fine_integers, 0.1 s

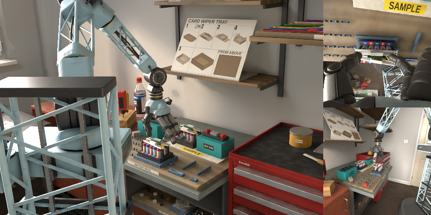R 631 -119 990, 0 0 -100, -56 -83 0, 76, tips 0 -55 176, 30 123 159, 0 44 178, -30 123 158. Base. Camera -934 -416 1633, 94 16 -31, 16 -99 -4
63122,-11877,98997,-29993,9217,60,7589,0,-5544,17585,3034,12269,15888,0,4375,17762,-3035,12348,15801,0,0,0

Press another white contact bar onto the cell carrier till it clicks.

63125,-11872,98584,-30015,9368,153,8001,0,-5344,17585,3034,12485,15673,0,4975,17762,-3034,12425,15636,-1,0,-1
